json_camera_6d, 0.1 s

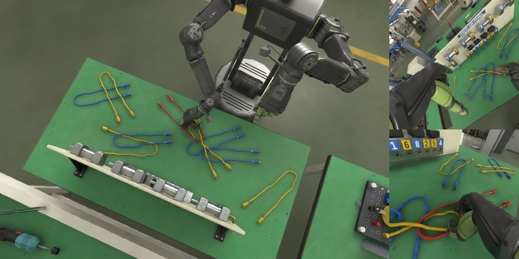R -19 -4 1300, 1 64 77, -100 1 0, 13, tips 18 27 106, 18 67 108, 6 44 74, -9 40 66, -22 39 59. L 240 -78 882, 0 24 97, 50 -84 20, 72, tips 15 12 123, 15 -106 124, 6 -43 74, -10 -40 66, -21 -39 60. Base. Camera 2110, 0 -24 -97
{"right": {"position": [-0.019, -0.004, 1.300], "rotation": [0.002, 0.772, -0.635, -1.000, 0.005, 0.003], "gripper": 0.013, "thumb": [0.018, 0.027, 0.106], "index": [0.018, 0.067, 0.108], "middle": [0.006, 0.044, 0.074], "ring": [-0.009, 0.040, 0.066], "little": [-0.022, 0.039, 0.059]}, "left": {"position": [0.240, -0.078, 0.882], "rotation": [-0.867, -0.485, 0.118, 0.499, -0.842, 0.204], "gripper": 0.072, "thumb": [0.015, 0.012, 0.123], "index": [0.015, -0.106, 0.124], "middle": [0.006, -0.043, 0.074], "ring": [-0.010, -0.040, 0.066], "little": [-0.021, -0.039, 0.060]}, "base": [0.000, 0.000, 0.000]}

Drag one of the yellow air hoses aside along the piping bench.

{"right": {"position": [-0.019, -0.003, 1.303], "rotation": [-0.002, 0.773, -0.635, -1.000, 0.007, 0.012], "gripper": 0.011, "thumb": [0.018, 0.029, 0.106], "index": [0.018, 0.066, 0.108], "middle": [0.006, 0.044, 0.074], "ring": [-0.009, 0.040, 0.066], "little": [-0.022, 0.039, 0.059]}, "left": {"position": [0.240, -0.078, 0.882], "rotation": [-0.867, -0.484, 0.118, 0.499, -0.842, 0.205], "gripper": 0.072, "thumb": [0.015, 0.012, 0.123], "index": [0.015, -0.106, 0.124], "middle": [0.006, -0.043, 0.075], "ring": [-0.010, -0.040, 0.066], "little": [-0.021, -0.039, 0.060]}, "base": [0.000, 0.000, 0.000]}
